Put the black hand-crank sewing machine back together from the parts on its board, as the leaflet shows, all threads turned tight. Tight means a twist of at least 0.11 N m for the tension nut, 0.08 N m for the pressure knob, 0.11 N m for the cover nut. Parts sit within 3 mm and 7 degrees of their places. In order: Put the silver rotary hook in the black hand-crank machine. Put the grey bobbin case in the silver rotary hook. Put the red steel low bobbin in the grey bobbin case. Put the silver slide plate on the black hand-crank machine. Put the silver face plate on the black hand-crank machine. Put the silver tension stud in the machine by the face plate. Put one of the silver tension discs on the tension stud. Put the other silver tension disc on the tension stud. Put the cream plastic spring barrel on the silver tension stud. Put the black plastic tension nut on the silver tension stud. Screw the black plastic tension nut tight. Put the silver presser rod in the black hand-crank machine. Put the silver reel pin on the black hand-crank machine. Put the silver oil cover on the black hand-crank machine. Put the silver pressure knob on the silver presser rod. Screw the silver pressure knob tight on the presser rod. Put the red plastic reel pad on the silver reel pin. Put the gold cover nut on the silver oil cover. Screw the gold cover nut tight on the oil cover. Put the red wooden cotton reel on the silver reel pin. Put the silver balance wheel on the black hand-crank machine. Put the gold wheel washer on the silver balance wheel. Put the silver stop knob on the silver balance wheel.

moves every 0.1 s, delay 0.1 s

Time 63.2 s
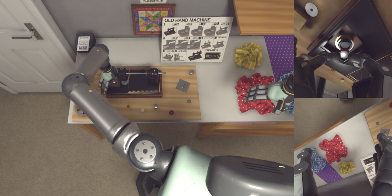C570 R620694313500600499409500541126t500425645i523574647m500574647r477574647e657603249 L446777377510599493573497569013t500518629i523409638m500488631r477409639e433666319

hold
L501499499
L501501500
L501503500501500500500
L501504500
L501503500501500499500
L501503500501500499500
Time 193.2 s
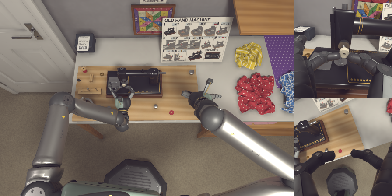C570 R552706326508583555596509474028t500476629i523599633m500522631r477601631e602642239 L463763365499502600600501501012t500518629i523422645m500488631r477415642e410692312

L498499502
L498499503
L499499499
L499499499
hold
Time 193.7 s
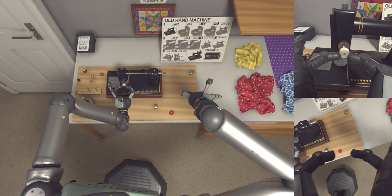C570 R552706326508583555596509474028t500476629i523599633m500522631r477601631e602642239 L463763365499502600600501501012t500518629i523422645m500488631r477415642e410692312

hold
hold
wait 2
L499499498
L498499497
L498500497498500500500
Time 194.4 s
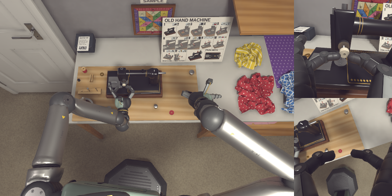C570 R552706326508583555596508474028t500476629i523599633m500522631r477601631e602642239 L463763365499502600600501501012t500518629i523422645m500488631r477415642e410692312

L498499498496501500500
L498499499
L499499500499501500500
L499499501
L499499502
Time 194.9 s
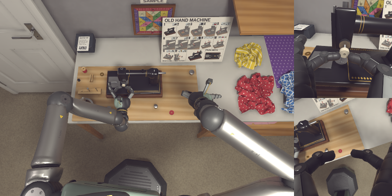C570 R552706326508583555596508474028t500476629i523599633m500522631r477601631e602642239 L462763364500506600600501500012t500518629i523422645m500488631r477415642e408691312

L499499502
L499499502
L499499503
L499499499
hold
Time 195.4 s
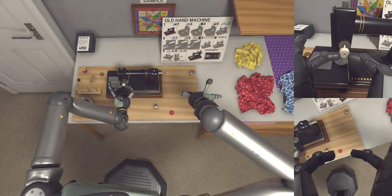C570 R552706326508583555596509474028t500476629i523599633m500522631r477601631e602642239 L463763365500507600600501500012t500518629i523422645m500488631r477415642e409690312

hold
hold
hold
hold
hold
